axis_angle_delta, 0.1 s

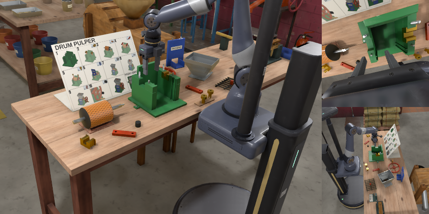R 392 240 187, 1 -1 -100, 3 -100 1, 56. Base. Camera -574 1116 775, 61 -60 -51, -67 -74 6

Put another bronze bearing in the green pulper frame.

position: -0.9 5.3 -0.4; rotation: 0.22 0.22 0.95 1.6
base: 0.0 0.0 0.0
